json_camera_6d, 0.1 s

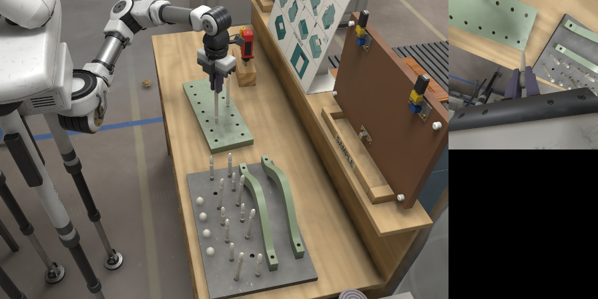R -24 -192 1280, -1 69 73, 77 47 -43, 11. Camera 1079, 0 -69 -72
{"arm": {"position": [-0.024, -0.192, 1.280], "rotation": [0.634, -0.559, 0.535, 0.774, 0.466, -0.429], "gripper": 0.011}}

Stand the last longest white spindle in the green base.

{"arm": {"position": [-0.040, -0.219, 1.330], "rotation": [0.633, -0.559, 0.536, 0.774, 0.466, -0.429], "gripper": 0.000}}
